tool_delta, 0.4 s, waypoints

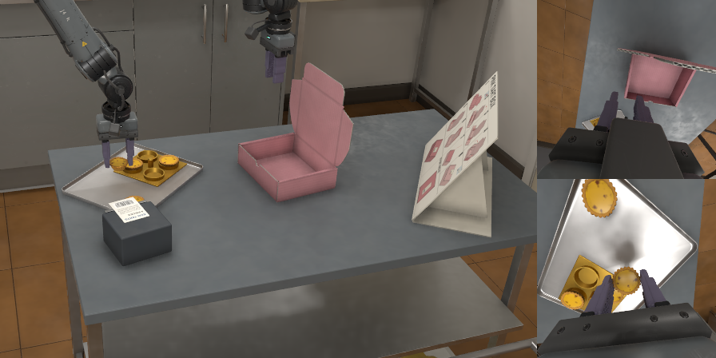R -319 940 1632, 0 100 0, -95 0 -30, 46. L 64 766 1825, 0 100 0, 48 0 -87, 30. Base. Camera 1006, 3 51 86, 100 -6 0

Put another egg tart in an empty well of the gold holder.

R442447501500500500497 L500500500 B500500500
